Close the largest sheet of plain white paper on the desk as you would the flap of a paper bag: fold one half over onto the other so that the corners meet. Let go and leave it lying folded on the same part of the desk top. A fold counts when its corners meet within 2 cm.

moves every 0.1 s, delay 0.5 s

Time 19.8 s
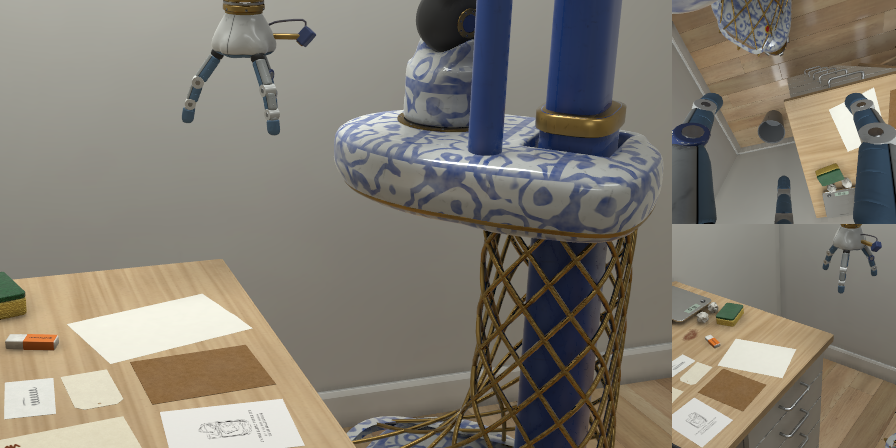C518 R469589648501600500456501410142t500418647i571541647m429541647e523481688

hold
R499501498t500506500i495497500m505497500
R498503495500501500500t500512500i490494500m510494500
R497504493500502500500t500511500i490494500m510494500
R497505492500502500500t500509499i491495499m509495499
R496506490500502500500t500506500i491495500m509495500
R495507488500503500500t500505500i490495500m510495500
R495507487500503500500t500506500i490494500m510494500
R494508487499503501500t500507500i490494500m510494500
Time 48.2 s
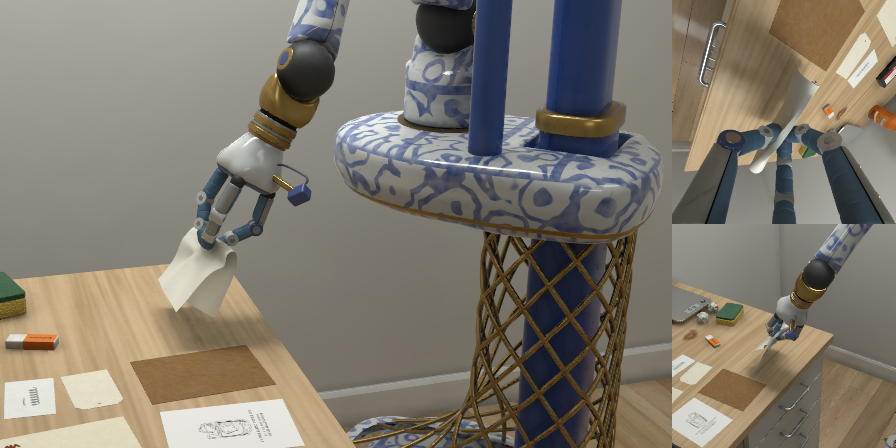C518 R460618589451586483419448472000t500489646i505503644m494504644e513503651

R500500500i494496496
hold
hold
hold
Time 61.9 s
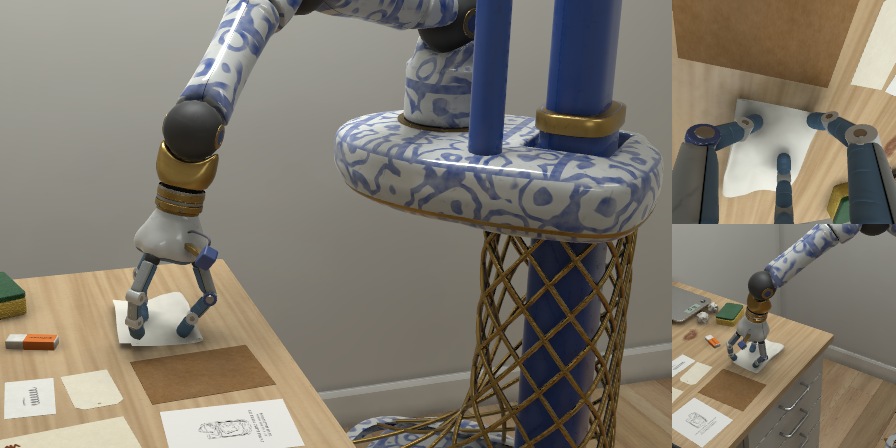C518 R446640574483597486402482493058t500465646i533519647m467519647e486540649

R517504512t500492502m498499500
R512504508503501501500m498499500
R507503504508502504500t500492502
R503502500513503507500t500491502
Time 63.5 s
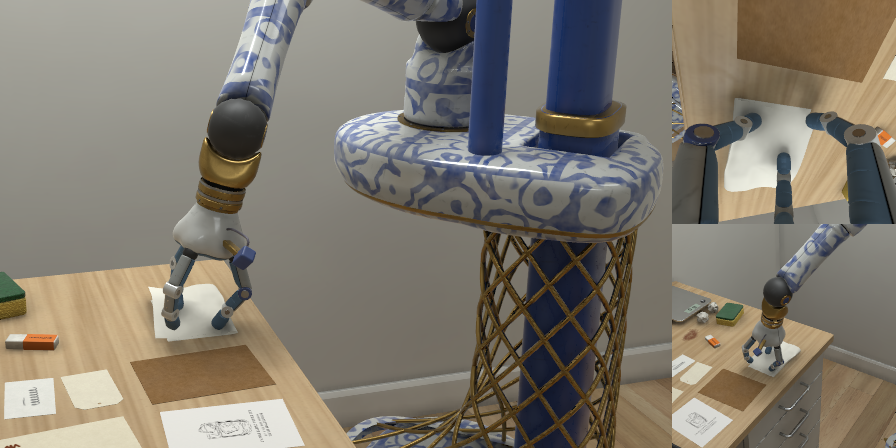C518 R456640581476597495403476495058t500463646i532518647m468518647e493530646

R502503502t500498501i504502501m496502501
R502503502500501500500t500497501i505502501m495503501
R502503502500501500500t500495500i506503501m496502500
R502503503500501500500t500494501i507503501
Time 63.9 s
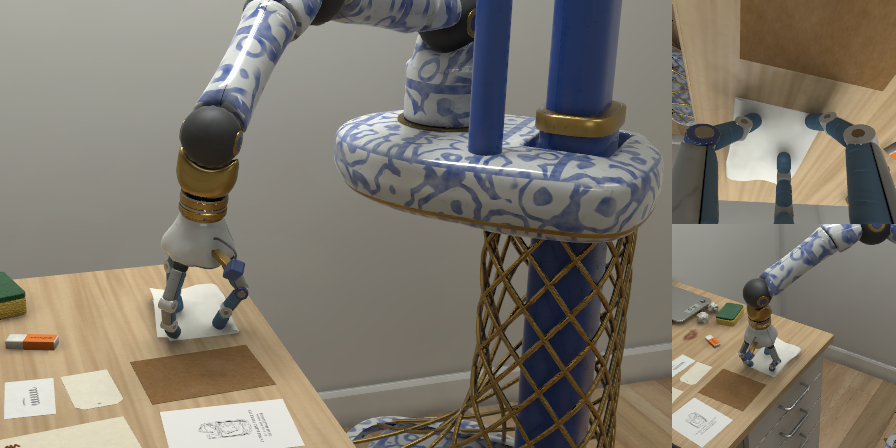C518 R456641581489598514401490491056t500463646i530518647m470517647e492545640

R501503502500501500500t500494501
Rt500495501i506502501
Ri506502501
hold
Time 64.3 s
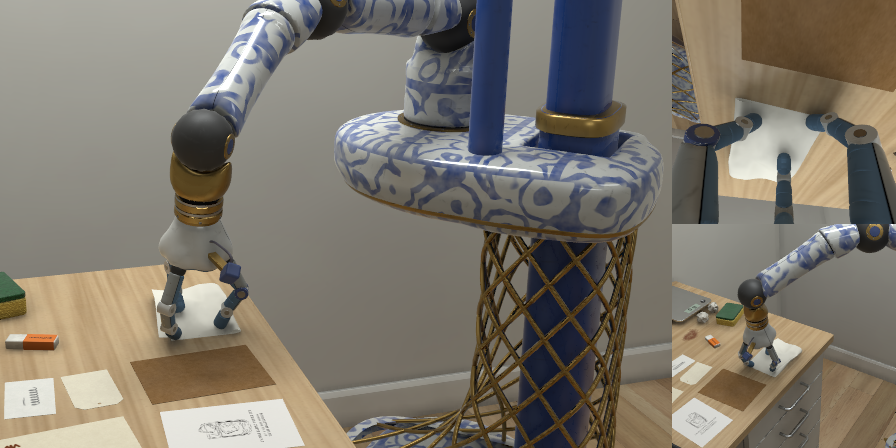C518 R457641581492598515401493493058t500463646i531519646m467519647e492547640

Rt500498500i502501501m501500500
R501502500496499503500t500499500i501500501
R501501501493498506500t500501500i499499501m502499500
R502501501495498504500i498499500
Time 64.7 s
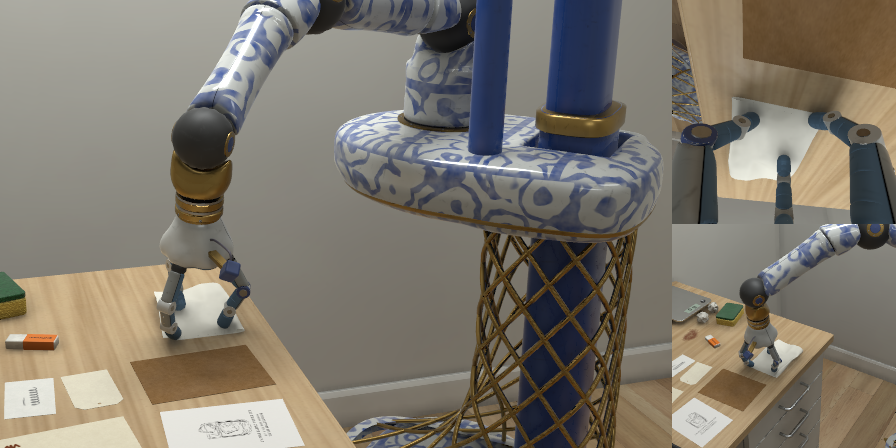C518 R457641582492599514400493495064t500460646i534520646m465520647e492545641

R502502500498497502500
R501502500499497501500t500501501i498499500m502499500
R501503500500498499500
R500504500502499496500t500501501i498499500m502499500
R499505499505499494500i498499499m502499499
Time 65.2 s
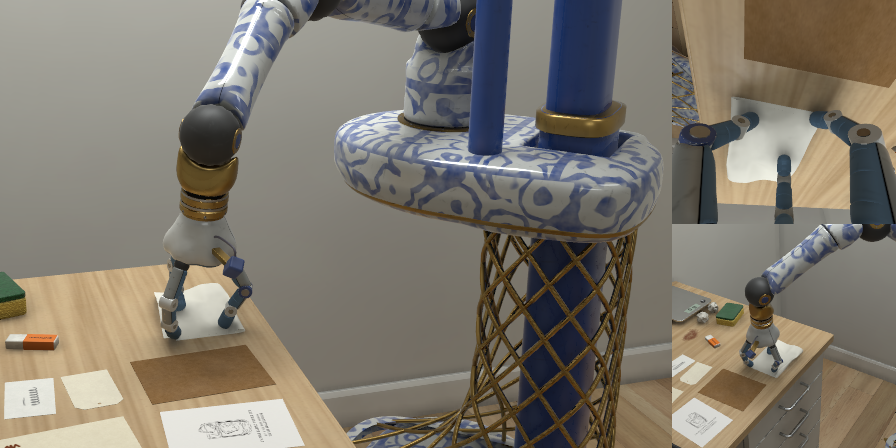C518 R457641582488599508401489494064t500460646i535520647m466520647e491540643

R499504500504500496500t500501500i497498499m502498499
R500503500502500499500m502499500
hold
hold
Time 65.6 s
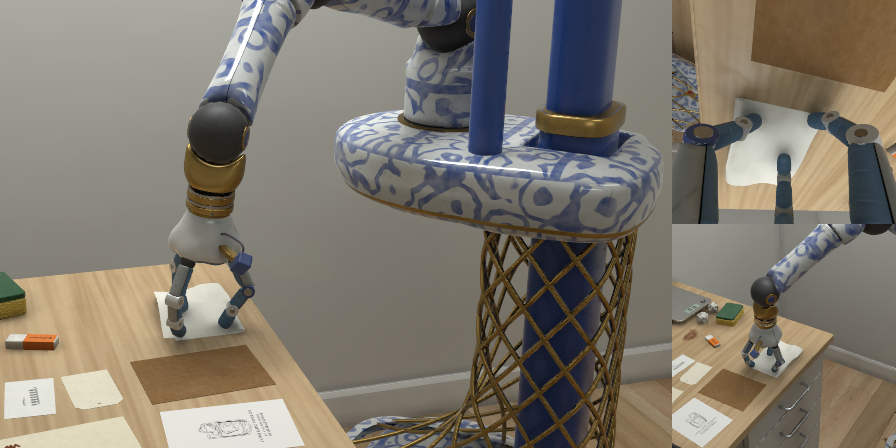C518 R458641582488599505401489490059t500464646i533519647m468519647e490538644

R499503501m501499500
hold
R500503501500501500500
R500503502500502500500t500498501i501500501m498501500
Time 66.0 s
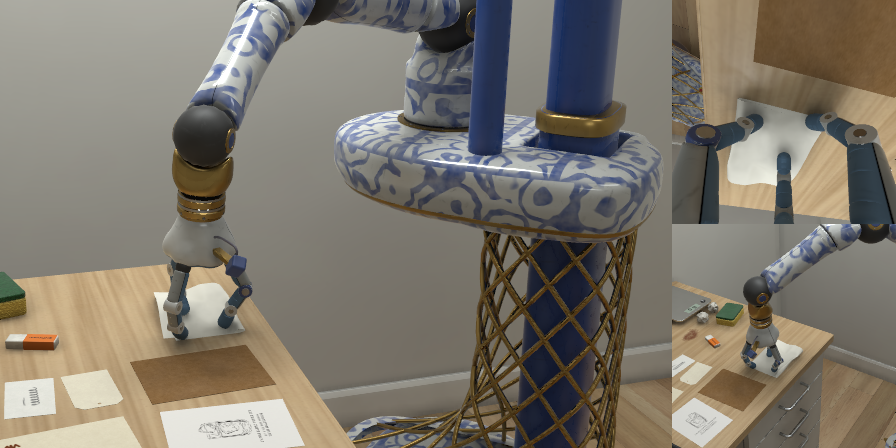C518 R458641582494599510401495490054t500465646i531518646m470517646e490543643

R501503502t500497501i502501501m497502500
R501503502500502500500t500495501i503502501m496503500
R501503502t500494501i504502501m497502500
R501503502501501500500t500493501i504502501
R501503501501501501500i504503501
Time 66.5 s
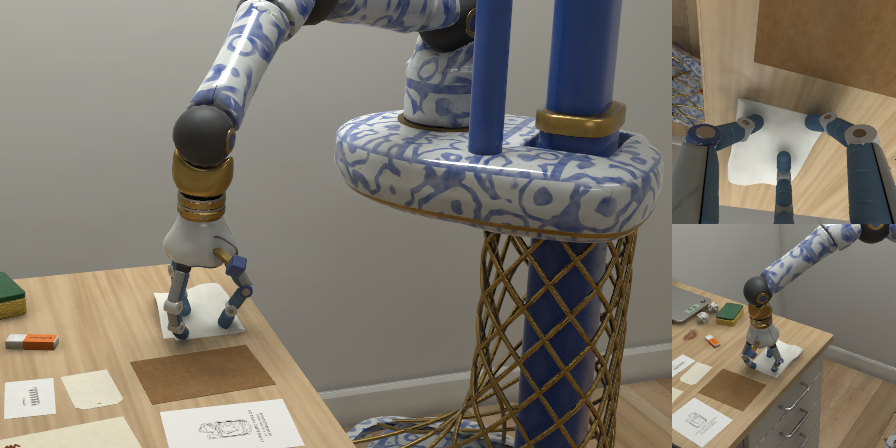C518 R458641582494599509401495490053t500465646i530518646m471517646e490543643

R501503501t500494501
R501503501501500500500t500494501
Rt500493501i503503501
hold
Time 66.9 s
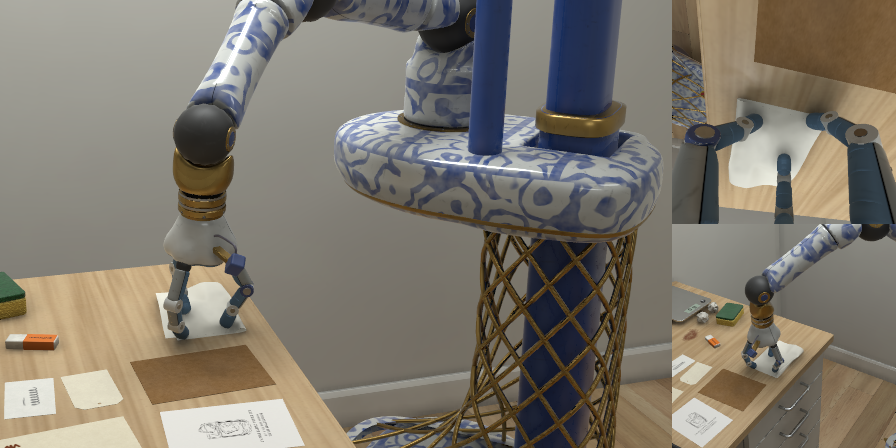C518 R459641582495600508400495493058t500464646i532518646m467519646e489542644

Rt500495501
hold
R500503500500500501500i503503501
R500503500498500503500
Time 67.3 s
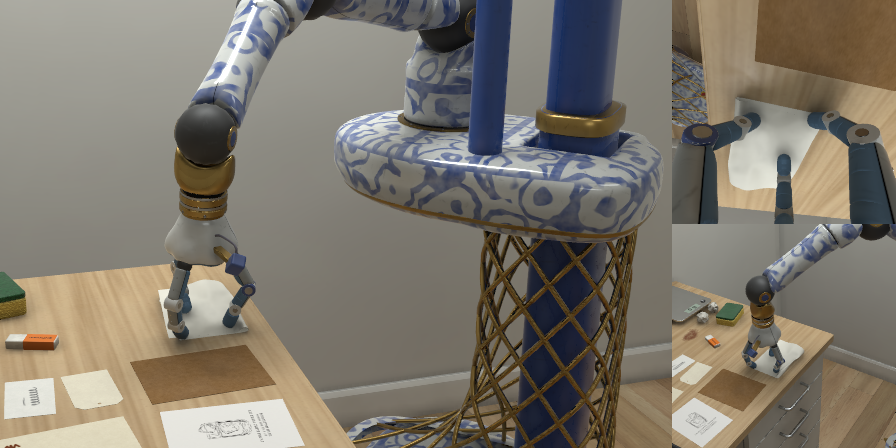C518 R459641582495599508400495494062t500461646i534519646m467519646e489541644

R501502501496500505500t500500501i500500501m501499500
R502502500497499504500t500501500i497498499m502499500
R502503500t500501500i496497499
R502503499501498502500t500501500m502499500
R502503499i498498500
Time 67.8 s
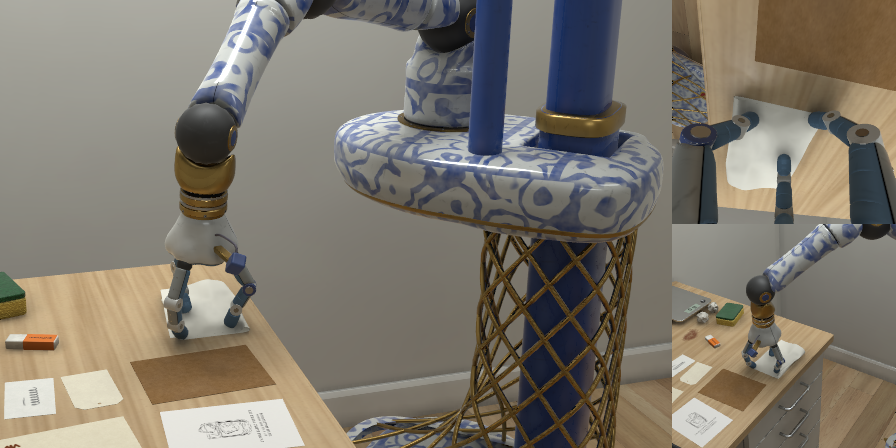C518 R459641582494600508400494494064t500460646i535520647m467519646e489541644

R502503499501498502500i498499500
R502503499501498502500t500500501i498499500m502499500
R502503499501498502500i498499500
R502503499500498501500t500499501m502499500
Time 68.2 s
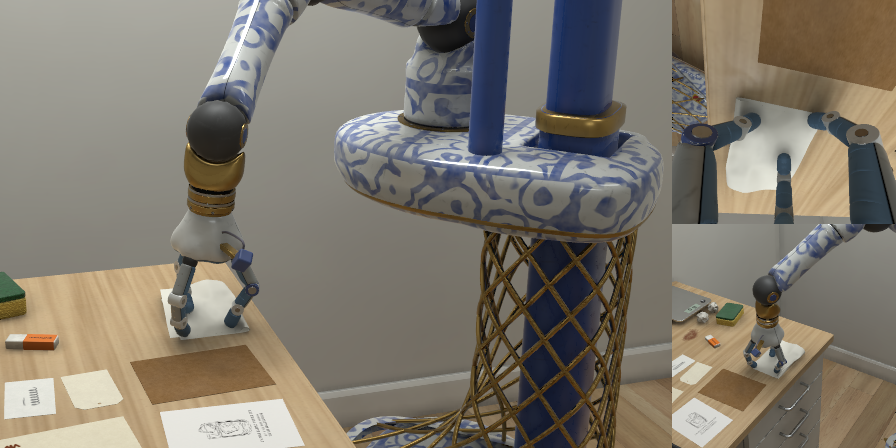C518 R460641583491599504401491493060t500462646i533519646m468519646e489536646

R501503499500498501500t500499501i498499500m502499500
R500502500t500499501i498499500m502499500
hold
Rt500499501i498499500m502499500
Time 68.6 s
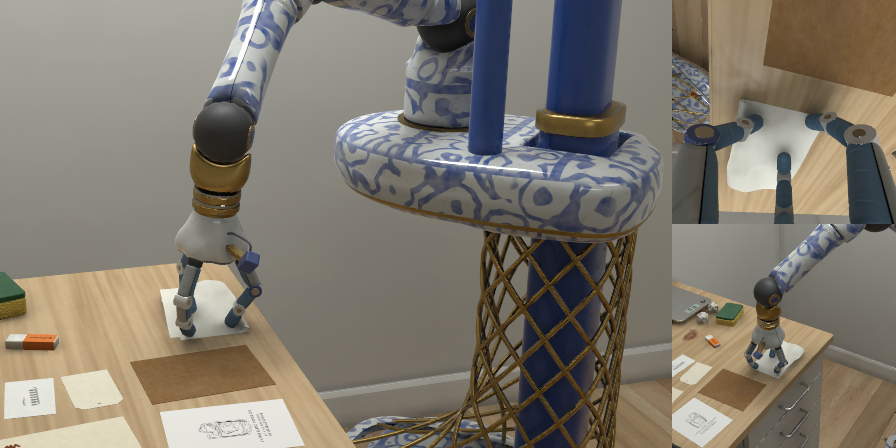C518 R461641582489599504401489490054t500466645i531518646m470518646e490536645

R499503500501501500500t500499501
R498503499506503498500
R498504499510504495500t500500501i499499500m501499500
R499503499507503494500i499499500m501499500
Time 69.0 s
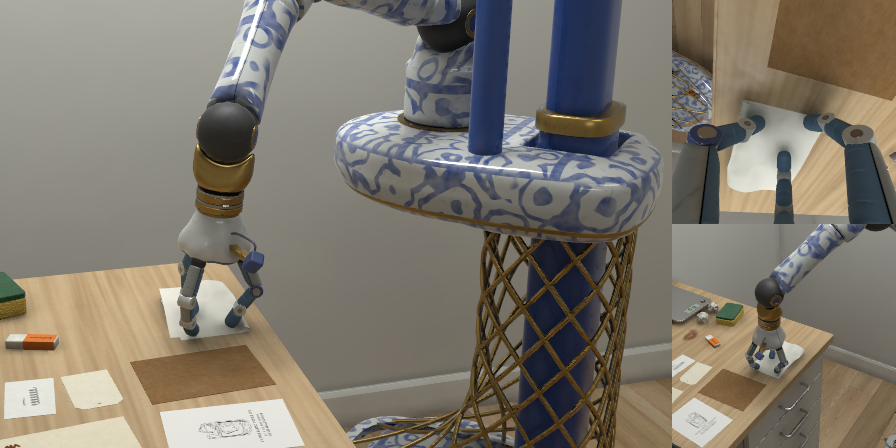C518 R461641582488599504401489487049t500468645i529517646m472516646e491535645

R500503501503501495500
R501503503501502497500i500500501m499500500
R502503503500503499500t500498500i503501501m497502500
R502503503500503500500t500496500i505503501m495503500
R502503504500502500500t500497500i504502501
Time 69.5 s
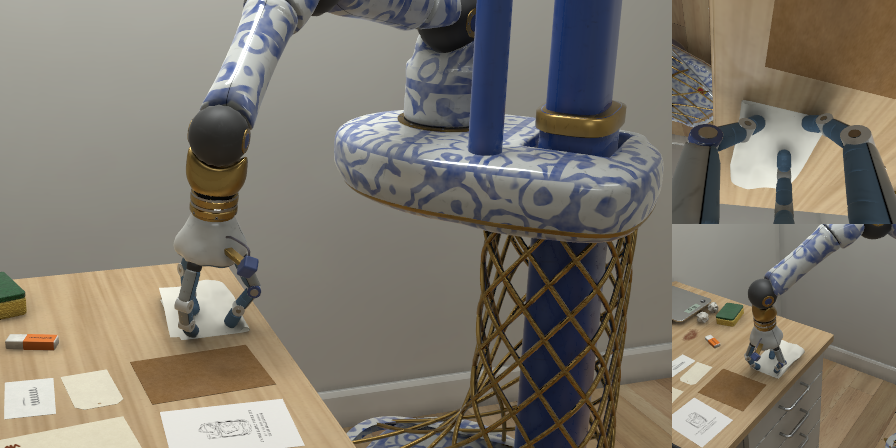C518 R461641582493599512401494490047t500467646i527516646m473516646e491541642

R502503503500502499500t500495500i508504501m495503500
R502503503500502499500t500496500i508504501
Rt500496500i508504501
R501502501t500497500i508504502
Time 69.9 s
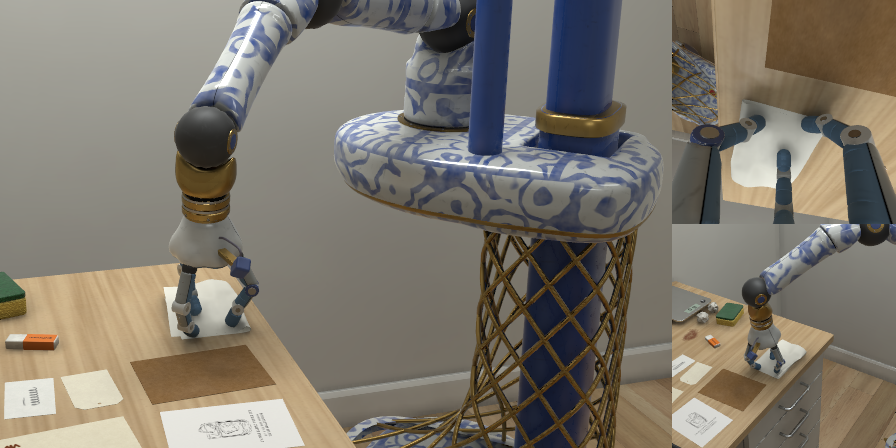C518 R461641582498599513400499494047t500467646i526516646m473515646e491543642

hold
Rt500497501i508504503
hold
Rt500495501i511505503m498501501
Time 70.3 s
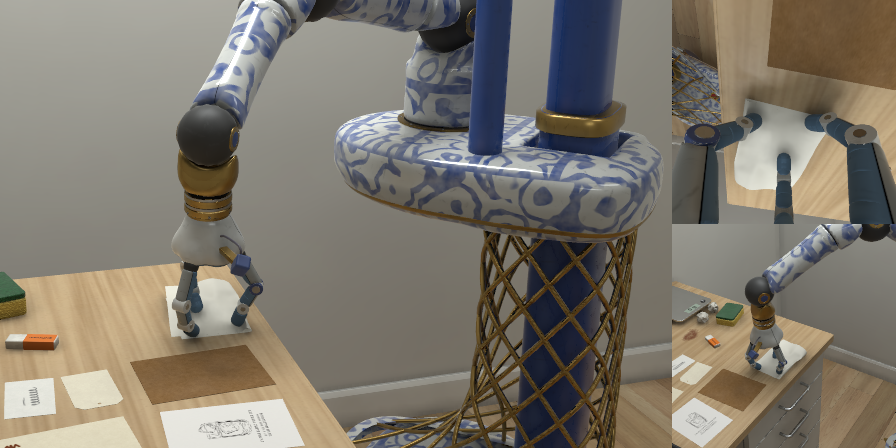C518 R462641583498599511400499497058t500463646i530518645m468519646e490541644

R501503501501501500500m498501500
Rt500495500i513506502
R502504501500501500500t500495500i514507502m498501500
R501504501500501500500t500495500i514507501m498501500
